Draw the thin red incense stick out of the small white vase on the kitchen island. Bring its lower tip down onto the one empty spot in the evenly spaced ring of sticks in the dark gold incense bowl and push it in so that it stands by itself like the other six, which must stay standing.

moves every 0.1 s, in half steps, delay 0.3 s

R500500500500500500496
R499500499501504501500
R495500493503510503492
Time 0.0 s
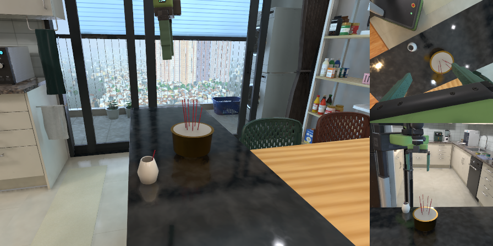C520 R486507418507600503499497600110e458440406

R491500486507520504500
R488500478510530507496
R483498474512538508500
R482498473513544509495
R482498473512544511500
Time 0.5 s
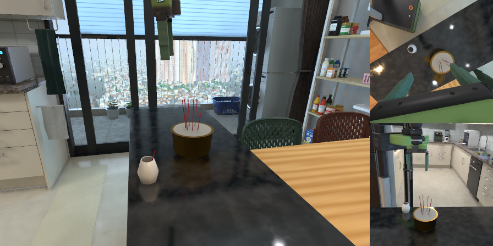C520 R485507416506600506509493599097e457440403

R482498473512544511496
R483496474513544512500
R483496474513544512496
R485494475513544512500
R485494475513544512495
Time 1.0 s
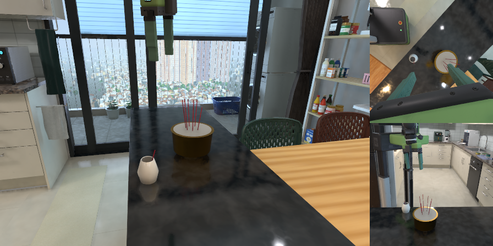C520 R481506410502599514540486590088e456440393

R486494477512544514500
R488494478512544514496
R486492479512542514500
R488492478512542514496
R489492479512542514500
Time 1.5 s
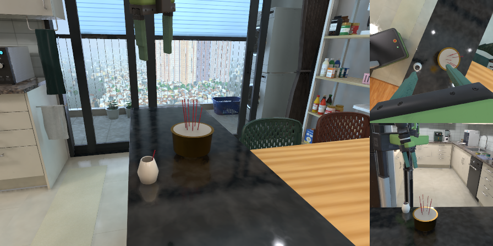C520 R478505405499597524569483571075e454440384

R491490481511544515495
R491490481512542516500
R491488481512542516496
R493488480513542515500
R493488480513542515496
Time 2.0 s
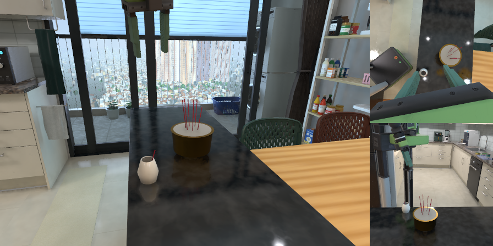C520 R475503401498594533589486544066e452440375

R495488482514542518500
R495488482514542518495
R498486482514542518500
R498484482514542518496
R499484480514540518500
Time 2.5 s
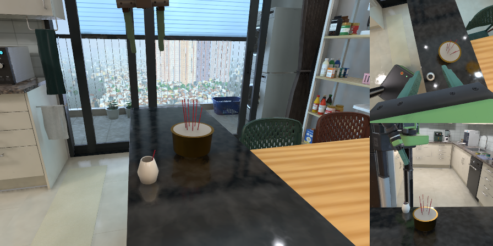C520 R474501396499590543599495514053e450440366

R501484482515540519496
R501484482514540521500
R502482480514540521496
R503482481514540521500
R505480480515540519495
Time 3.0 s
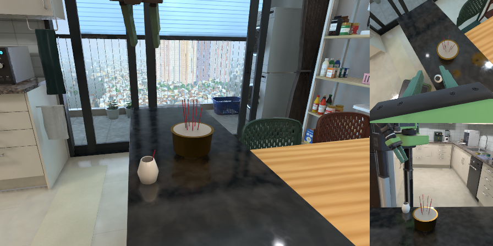C520 R473497392501586552598508484045e448440358

R506482481515538519500
R508482483514534518496
R508486485511528515500
R505488488509522511500
R504492493506514508500
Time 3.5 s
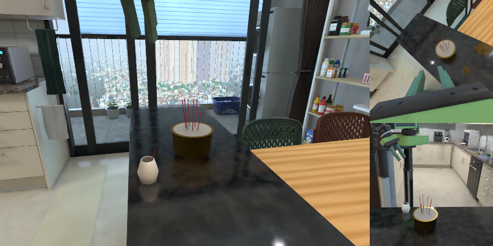C520 R474494388505580560588525459032e446440350

hold
hold
hold
hold
R500502500
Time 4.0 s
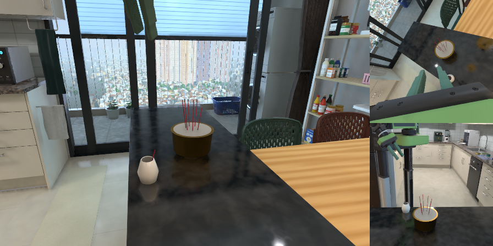C520 R475492386507578563581532451032e446440347

R500508500e499508501
R500518500e500518500
R500528500e499530499
R500538500e500540500
R500548500e499546501
R501558501e499552504
R501568501e499556507
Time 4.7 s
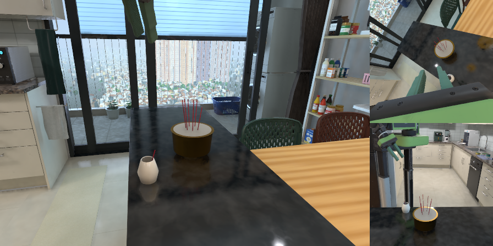C520 R475495386507578563581532451032e446444347

R500570500e499558507
R500568500e499558504
R500566500e497558503
R500564500e499558501
R500566500e499558501
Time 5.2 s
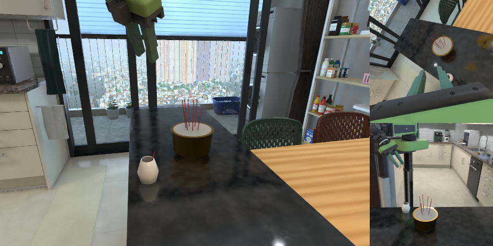C520 R475508387507579561581531451032e446456348

R500566500e499558501
R500566500e499558501
R500564500e499558501
R500564500e499558501
R500564500e499558501
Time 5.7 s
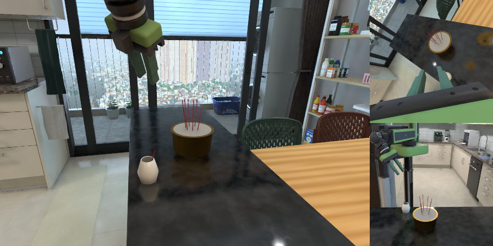C520 R475520386507579561581531451032e446469348

R500566500e499558501
R500566500e499558501
R500564500e499558501
R500564500e499558501
R500562500e500558500
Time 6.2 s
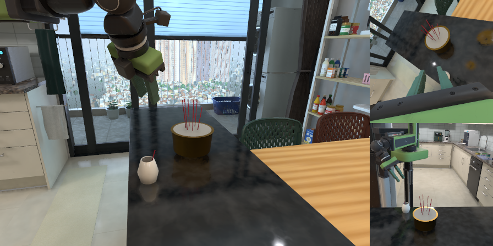C520 R475533386507579561581531451032e446481348

R500564500e499558501
R500566500e499558501
R500566500e500558503
R501564501e499558501
R501562501e500558500
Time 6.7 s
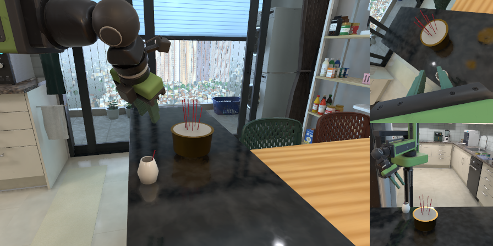C520 R475545386507579561581531451032e446494348

R500562500e500558500
R500562500e497558500
R500560500e499558499
R500552500e498558496
R500542500e498548496
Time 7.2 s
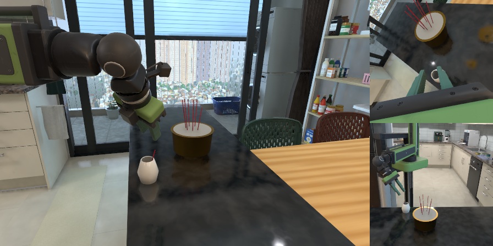C520 R475558387507579561581531451032e446506348

R500530500e497534497
R500518500e499518499
hold
R500502500
hold
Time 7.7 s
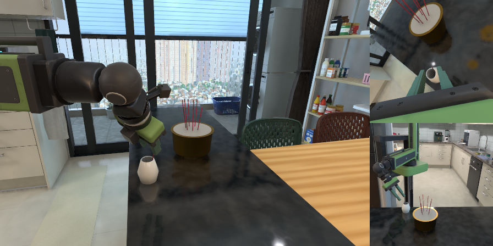C520 R475567386507578563581532451032e446515347

hold
R502506507494500500500
R505516513489500501500
R508526521482500502500
R508530524478502504500
R507526522479502502500
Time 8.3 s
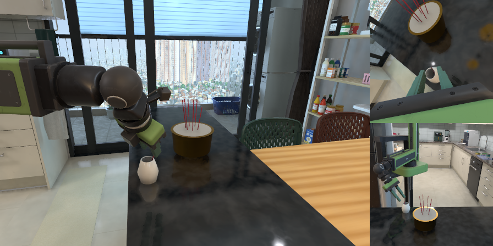C520 R475568387507579561581531451032e446515349

R504520517483502501500
hold
R500504503494500500500
hold
R500500500500500500468
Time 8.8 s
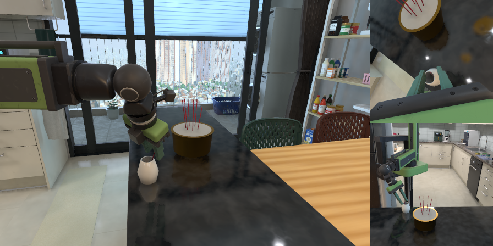C520 R477573391506586550580525446032e447515358

hold
hold
hold
hold
hold
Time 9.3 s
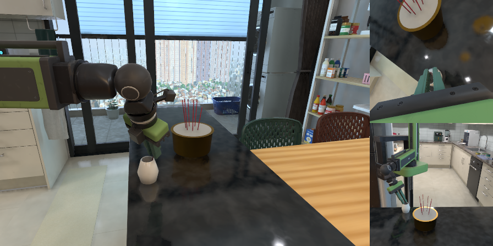C520 R476574391506587550580525446003e447515358

R500498500
R500492500e501490501
R500480500e501480501
R500466500e501466501
R500454500e503456500
R501444501e503448497
R501434501e503444494
R500430500e501442493
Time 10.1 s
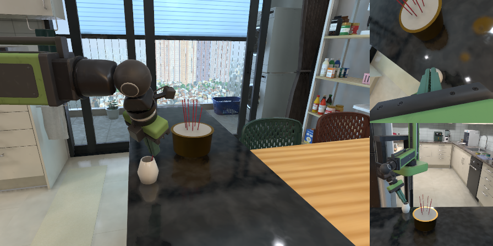C520 R476570391506587550580525446003e447511358

R500430500e501442493
R500434500e500442497
R500434500e501442499
R500434500e501442499
R500434500e501442499
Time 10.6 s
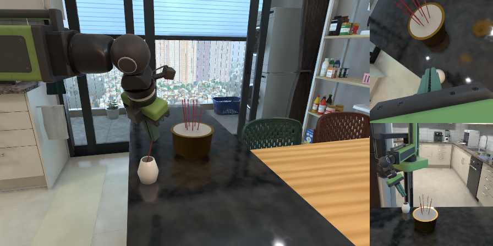C520 R477557391506586551580526446003e447499358

R501436501e501442501
R501436501e501442501
R501434501e501442499
R500434500e501442499
R500436500e500442500
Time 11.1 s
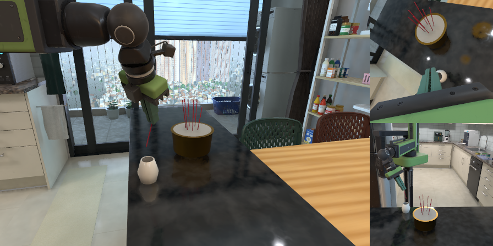C520 R477545391506586551580526446003e447486358

R500436500e500442500
R500436500e500442500
R500434500e501442499
R500436500e500442500
R499434501e501442499
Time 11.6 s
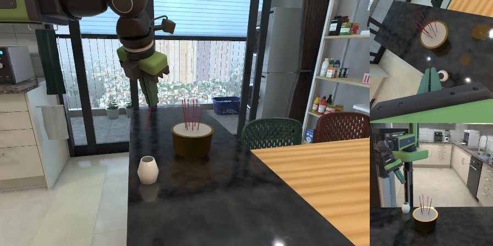C520 R477532391506586551580526446003e447474358

R499438501e501442501
R500444500e502442504
R500454500e503450508
R501468501e503466506
hold
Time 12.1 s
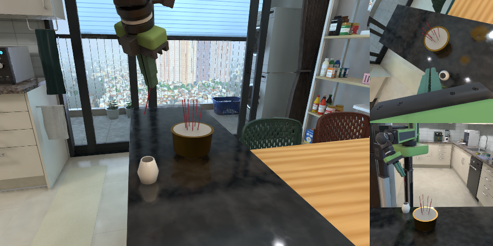C520 R476520391506586551580526446003e447461358

hold
hold
hold
R512500511499502499500
R529500524499506499500
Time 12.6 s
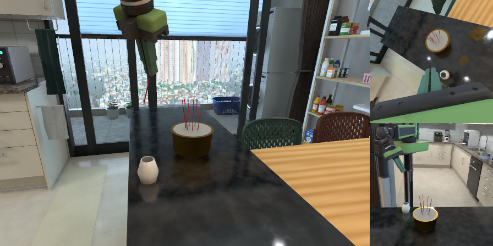C520 R477515391506587550580525446003e448457359

R555502547498510496500
R574502567497514494500
R585500582497518492500
R588500591498520490500
R585498594498520490500
R582498597498520490500
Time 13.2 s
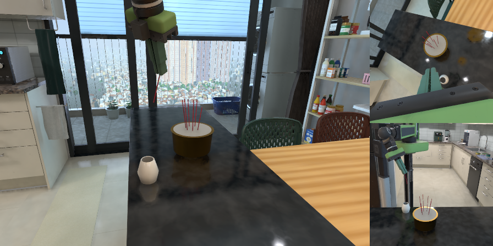C520 R486515399511587548577523441003e455457368

R578498598498520490500
R575498598498520490500
R567496593498518490500
R556496587497516492500
R543496569498514493500
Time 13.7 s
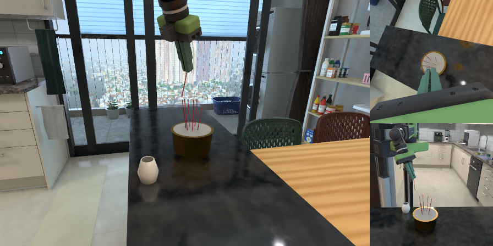C520 R504515419523587543569517430003e465457387

R529496551
R517498529500506497500
hold
hold
hold
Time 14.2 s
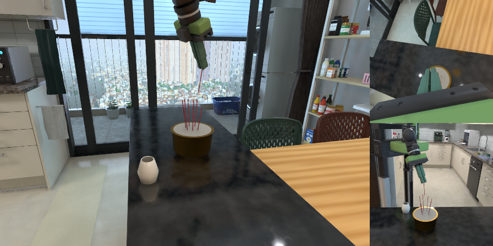C520 R514515434531587539563512423003e470457401

hold
R500506500e499508499
R500520500e500520500
R500538500e500538500
R500554500e503550503
R500568500e505556507
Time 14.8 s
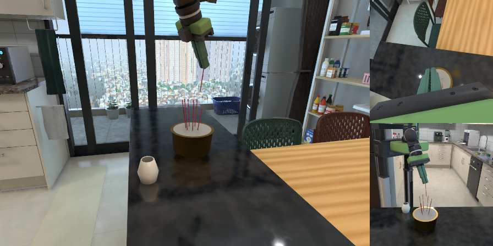C520 R514515435532587539562512422003e470458402

R500570500e505558507
R500568500e504558504
R500566500e503558503
R500566500e501558501
R500566500e501558501
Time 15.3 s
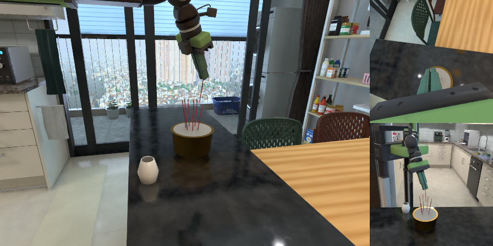C520 R514527435531587538562512422003e470469402

R500566500e501558501
R499566501e501558501
R499560501e499558499
R500548500e494552495
R500530500e494534495
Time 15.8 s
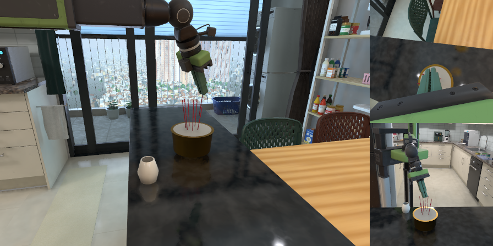C520 R514539435531588537562512422003e470482402

hold
hold
hold
R501502501497500500500
R503506503496500502500
